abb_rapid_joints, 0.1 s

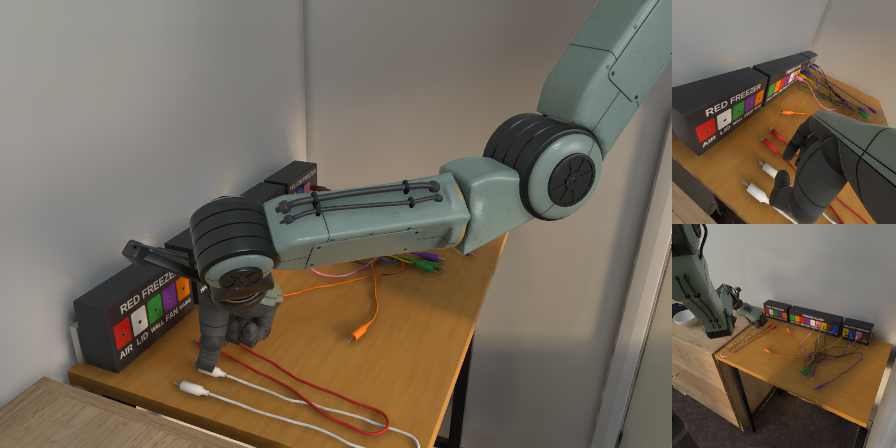R joints -50 27 63 -36 -98 127, 553 346 36, 25 13 -96, 27 -96 -6, 8, tips 22 37 129, 24 75 131, 8 53 90, -13 49 80. Torso joints 721. Camera 131 798 494, 44 -80 -41, -88 -48 0
MoveAbsJ [-49.6,27.4,63.4,-36.0,-97.6,126.8], vmax, fine, tool0;
g_MoveTo 7.6;
Set_thumb [22.3,37.2,128.9];
Set_index [23.9,75.2,130.8];
Set_middle [8.2,52.6,89.6];
Set_ring [-13.1,48.7,79.9];
Set_torso [720.7];

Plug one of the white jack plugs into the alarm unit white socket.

MoveAbsJ [-49.7,27.5,63.2,-36.1,-97.5,126.9], vmax, fine, tool0;
g_MoveTo 7.5;
Set_thumb [22.3,36.8,128.2];
Set_index [23.9,75.4,130.9];
Set_middle [7.4,52.7,89.5];
Set_ring [-13.1,48.7,80.0];
